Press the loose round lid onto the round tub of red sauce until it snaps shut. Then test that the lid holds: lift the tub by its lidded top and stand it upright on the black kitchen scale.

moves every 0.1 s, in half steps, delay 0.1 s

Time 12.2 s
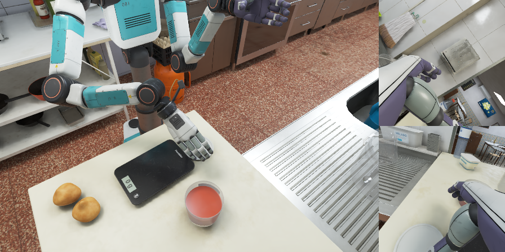C547 R507644372542589518551494414093t515471610i521623606m504624610r487624607l470618584e394617401 L548553407491483402400501509093t515510622i521397619m504395623r487394619l472398598e494634477

R511534540501474498500
R506532531503480499500
R503520519500488500500
R500508509500494500500
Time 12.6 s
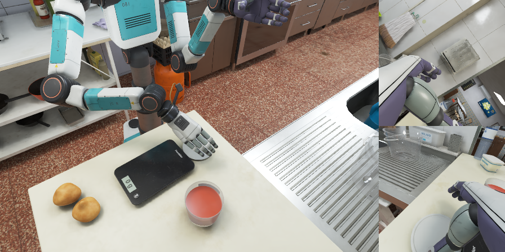C547 R509652380538589526566494425093t515471610i521623606m504624610r487624607l470618584e393617401 L548553407491483402400501509093t515510622i521397619m504395623r487394619l472398598e494634477

L500500500
hold
hold
R500514500
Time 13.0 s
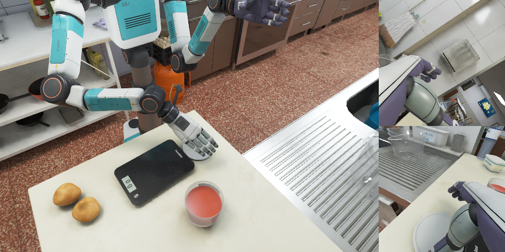C547 R509652380538589527566494425093t515471610i521623606m504624610r487624607l470618584e393617401 L548553406491483402400501510093t515510622i521397619m504395623r487394619l472398598e494634477

R500536500
R499552502
R499554502
R499546502
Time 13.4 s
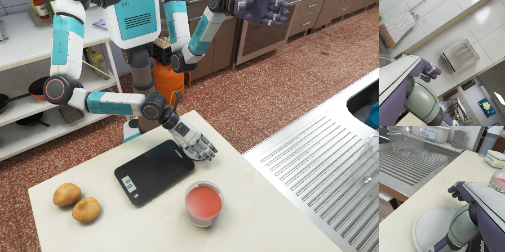C547 R509662380538589527566494425093t515471610i521623606m504624610r487624607l470618584e394620403 L548553406491483402400501509093t515510622i521397619m504395623r487394619l472398598e494634477

R500534500
R500520500
hold
hold
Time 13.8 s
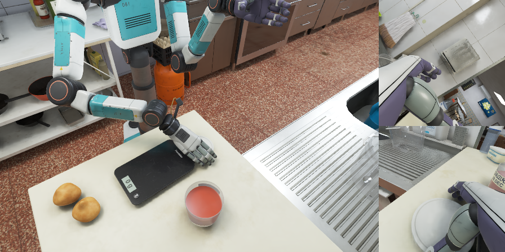C547 R509666380538589527566494426093t516470610i521623606m504624610r488625607l470618584e394621405 L549553407491483402400501509093t515510622i521397619m504395623r487394619l472398598e494634477

hold
R501504503 L500500500
R499504502i500499500m500499500r500499501l500499501 L499498497
Rt500502504i500496503m500496503r500495504l501496504
